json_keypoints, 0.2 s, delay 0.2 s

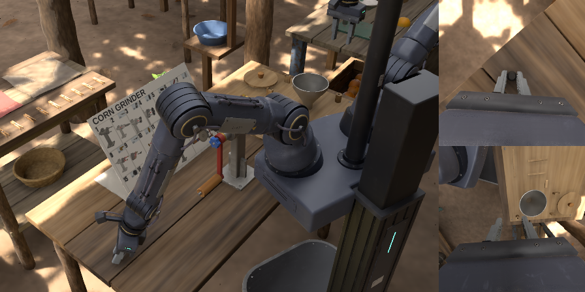R 316 -235 1149, 0 0 -100, 94 35 0, 42. L 137 671 816, 19 38 -90, 90 -44 0, 21. Base. Camera -682 829 1856, 66 -39 -64, -52 -86 -1
{"right": {"points": [315.9, -235.8, 1268.7, 286.6, -246.3, 1148.7, 345.1, -224.6, 1148.8]}, "left": {"points": [114.6, 625.6, 925.0, 155.6, 662.6, 816.4, 118.7, 680.4, 816.3]}, "base": [0.0, 0.0, 0.000]}

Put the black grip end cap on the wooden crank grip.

{"right": {"points": [316.0, -235.6, 1268.7, 286.7, -246.1, 1148.7, 345.1, -224.4, 1148.8]}, "left": {"points": [112.4, 625.1, 953.1, 145.2, 664.2, 844.0, 126.9, 673.0, 843.6]}, "base": [0.0, 0.1, 0.000]}
